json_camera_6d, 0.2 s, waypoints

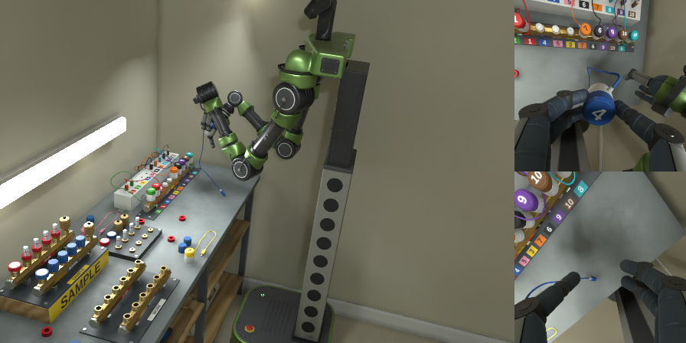R -187 -135 2406, -10 90 42, 81 -17 56, 50, tips 0 -34 146, 12 33 146, -12 33 147. L -216 -208 2203, -16 71 69, 34 -61 71, 28, tips 0 22 144, 12 -22 146, -12 -22 145. Base. Camera 1119, 10 -90 -41
{"right": {"position": [-0.187, -0.135, 2.406], "rotation": [-0.577, -0.395, 0.715, 0.810, -0.167, 0.561], "gripper": 0.050, "thumb": [0.000, -0.034, 0.146], "index": [0.012, 0.033, 0.146], "middle": [-0.012, 0.033, 0.147]}, "left": {"position": [-0.216, -0.208, 2.203], "rotation": [-0.926, -0.349, 0.143, 0.341, -0.612, 0.713], "gripper": 0.028, "thumb": [0.000, 0.022, 0.144], "index": [0.012, -0.022, 0.146], "middle": [-0.012, -0.022, 0.145]}, "base": [0.000, 0.000, 0.000]}

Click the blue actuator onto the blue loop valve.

{"right": {"position": [-0.187, -0.135, 2.405], "rotation": [-0.576, -0.396, 0.715, 0.810, -0.164, 0.562], "gripper": 0.051, "thumb": [0.000, -0.033, 0.146], "index": [0.012, 0.032, 0.146], "middle": [-0.012, 0.033, 0.147]}, "left": {"position": [-0.315, -0.168, 2.224], "rotation": [-0.982, -0.165, -0.088, 0.030, -0.604, 0.796], "gripper": 0.013, "thumb": [0.000, -0.011, 0.128], "index": [0.012, 0.007, 0.133], "middle": [-0.012, 0.008, 0.130]}, "base": [0.000, -0.001, 0.000]}
